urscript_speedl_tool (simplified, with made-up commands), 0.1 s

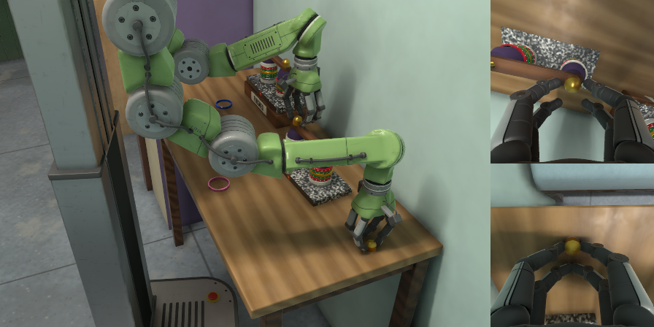R 272 801 824, 0 100 0, -92 0 -38, 18, tips 18 -16 147, 18 18 147, -18 5 142, -18 -6 143. L 147 668 1166, 0 100 0, -60 0 80, 33, tips 19 24 147, 18 -24 147, -18 -24 147, -18 24 147. Base. Camera 1617, -1 58 82, 100 2 0

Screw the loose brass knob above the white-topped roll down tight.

right: speedl(in_tool([0.000, 0.000, 0.000, 0.00, 0.00, 0.00]), a=5)
right: rq_move(248)
right: set_thumb([0.000, 0.000, 0.000])
right: set_index([0.000, 0.000, 0.000])
right: set_middle([0.000, 0.000, 0.000])
right: set_ring([0.000, 0.000, 0.000])
left: speedl(in_tool([0.001, 0.038, 0.003, 0.01, 0.02, -2.18]), a=5)
left: rq_move(189)
left: set_thumb([0.000, 0.000, 0.000])
left: set_index([0.000, 0.000, 0.000])
left: set_middle([0.000, 0.000, 0.000])
left: set_ring([0.000, 0.000, 0.000])
set_base([0.000, 0.000, 0.00])
